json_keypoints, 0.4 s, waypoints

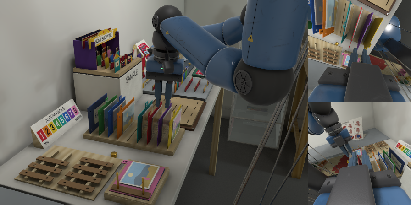R 478 -26 219, -24 96 -11, 97 23 -11, 18. L 375 78 156, 4 2 -100, -90 -44 -4, 16. Base. Camera -43 731 509, 51 -75 -42, -82 -57 0
{"right": {"points": [506.8, -142.0, 232.7, 460.0, -30.5, 221.0, 496.6, -22.0, 216.8]}, "left": {"points": [369.9, 76.1, 275.7, 358.6, 70.3, 155.0, 390.7, 86.0, 156.6]}, "base": [0.0, 0.0, 0.000]}

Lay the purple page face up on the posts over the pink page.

{"right": {"points": [537.0, -159.5, 241.1, 485.8, -50.9, 222.4, 522.0, -40.3, 223.1]}, "left": {"points": [380.5, 37.6, 246.7, 369.2, 34.9, 126.0, 403.6, 44.3, 127.8]}, "base": [0.0, -0.1, 0.000]}
